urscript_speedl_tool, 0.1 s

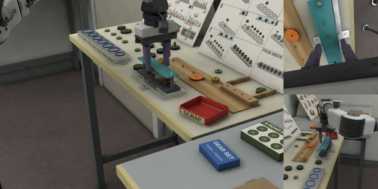R 20 441 1125, 0 100 -1, -90 0 -45, 49. Camera 508, -2 43 90, 100 6 0

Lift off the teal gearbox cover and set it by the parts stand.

speedl(in_tool([0.003, -0.001, 0.001, 0.00, 0.00, 0.00]), a=5)
rq_move(183)
